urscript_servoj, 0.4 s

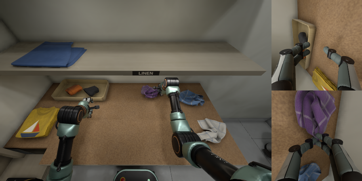R joints 29 -4 77 -2 -75 -3, 684 -195 867, 51 5 -86, 86 5 51, 0, tips 0 -8 146, 12 4 147, -12 2 147. L joints -8 9 134 0 -85 14, 487 285 942, 66 11 -75, -73 -13 -67, 36, tips 0 27 145, 12 -26 147, -12 -26 146. Torso joints 727. Base. Head 0 48. Camera 132 1 1487, 67 0 -74, 0 -100 0
servoj([0.5068, -0.0749, 1.3451, -0.0271, -1.3153, -0.0479]) # right
rq_move(255) # right
set_thumb([0.000, -0.008, 0.146]) # right
set_index([0.012, 0.004, 0.147]) # right
set_middle([-0.012, 0.002, 0.147]) # right
servoj([-0.1328, 0.1652, 2.3322, -0.0051, -1.4815, 0.2518]) # left
rq_move(182) # left
set_thumb([0.000, 0.027, 0.145]) # left
set_index([0.012, -0.026, 0.147]) # left
set_middle([-0.012, -0.026, 0.146]) # left
set_torso([0.727])
set_base([0.000, 0.000, 0.0000])
set_head([0.0013, 0.8364])

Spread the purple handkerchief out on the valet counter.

servoj([0.3367, -0.0194, 1.6139, 0.1385, -1.2346, -0.1933]) # right
set_thumb([0.000, 0.019, 0.130]) # right
set_index([0.012, -0.015, 0.136]) # right
set_middle([-0.012, -0.019, 0.135]) # right
servoj([-0.1322, 0.1639, 2.3312, -0.0062, -1.4812, 0.2507]) # left
set_thumb([0.000, 0.028, 0.145]) # left
set_middle([-0.012, -0.026, 0.147]) # left
set_base([0.000, 0.000, -0.0001])
